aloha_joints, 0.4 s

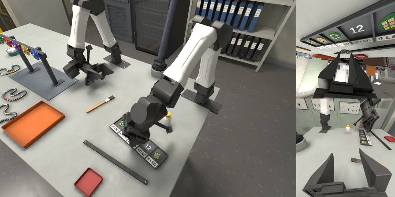R joints -1 14 137 40 13 63, 283 -128 107, -3 98 -21, 97 9 24, 75. L joints 7 11 117 15 66 -31, 464 199 46, 49 -48 -73, 72 70 3, 29. Camera 686 440 594, -56 -43 -71, -61 80 0
[0.128, 0.197, 2.041, 0.262, 1.150, -0.540, 0.38, -0.012, 0.252, 2.394, 0.704, 0.218, 1.105, 1.00]

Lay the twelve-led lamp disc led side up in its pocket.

[0.009, 0.112, 2.143, 0.328, 1.094, -0.644, 0.37, -0.012, 0.252, 2.394, 0.704, 0.218, 1.105, 1.00]
